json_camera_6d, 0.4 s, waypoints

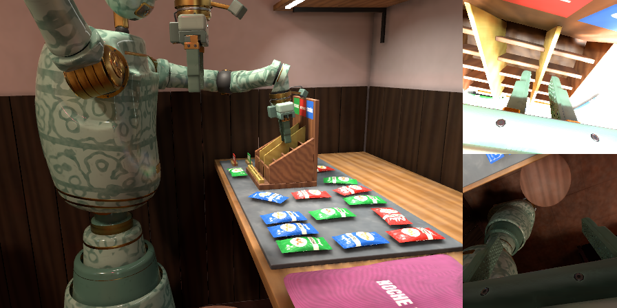R -67 -135 708, 2 98 22, 2 22 -98, 110. L 179 -52 1203, 17 95 25, 15 23 -96, 26. Base. Camera 1179, -2 -98 -22
{"right": {"position": [-0.067, -0.135, 0.708], "rotation": [1.000, -0.024, 0.013, 0.018, 0.220, -0.975], "gripper": 0.110}, "left": {"position": [0.179, -0.052, 1.203], "rotation": [0.975, -0.197, 0.107, 0.151, 0.225, -0.962], "gripper": 0.026}, "base": [0.000, 0.000, 0.000]}

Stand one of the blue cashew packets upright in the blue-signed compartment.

{"right": {"position": [-0.067, -0.135, 0.708], "rotation": [1.000, -0.025, 0.013, 0.018, 0.220, -0.975], "gripper": 0.110}, "left": {"position": [0.110, -0.078, 1.206], "rotation": [0.956, -0.289, 0.054, 0.163, 0.370, -0.915], "gripper": 0.026}, "base": [0.000, 0.000, 0.000]}
